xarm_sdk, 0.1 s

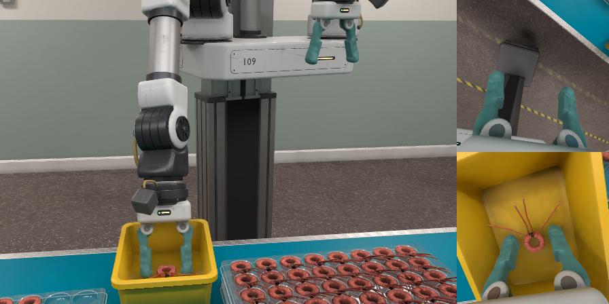R 504 -416 20, 33 -10 -94, -30 -95 0, 40. L 397 -71 293, 0 0 -100, 0 -100 0, 72. Camera 1057 -572 358, -87 40 -29, 41 91 0
right.set_servo_cartesian([504.2, -416.3, 20.2, -179.8, -20.1, -17.7])
right.set_gripper_position(472)
left.set_servo_cartesian([396.9, -71.3, 293.3, -179.9, 0.1, 0.0])
left.set_gripper_position(850)

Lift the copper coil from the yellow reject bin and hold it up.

right.set_servo_cartesian([503.7, -416.3, 18.1, -179.8, -20.1, -17.7])
left.set_servo_cartesian([396.7, -71.3, 293.3, -180.0, 0.0, 0.0])
